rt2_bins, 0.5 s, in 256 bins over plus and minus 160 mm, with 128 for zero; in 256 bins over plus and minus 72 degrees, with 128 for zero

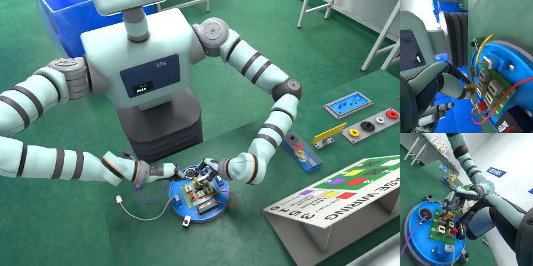R 416 -46 112, 14 38 -91, 32 86 41, 0, tips 18 36 68, 15 37 103, 5 36 62. L 417 12 64, 0 -72 -70, 100 0 0, 4, tips 13 -29 105, 13 -53 106, 6 -38 53. Base. Camera 774 -98 771, -59 22 -78, 42 91 -6

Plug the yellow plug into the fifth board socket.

0 124 150 115 128 128 128 255 128 128 128 128 128 128 128 128 128 129 127 125 128 129 128 255 128 128 128 128 128 128 128 128 128 128 128 128
